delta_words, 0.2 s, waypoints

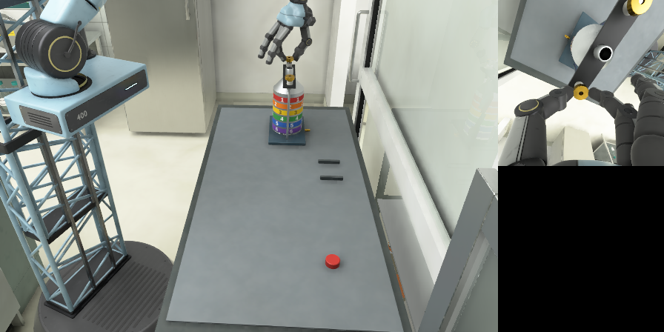R 136 518 1424, -11 99 -5, -90 -12 -41, 24, tips 0 -25 175, 30 94 176, 0 23 178, -30 95 176. Base. Camera 787, -1 57 82, 100 1 0

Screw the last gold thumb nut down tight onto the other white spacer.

R down 1 near 1 ccw 14 open 1t500499500i500501500m500500500r500500500 B499500500
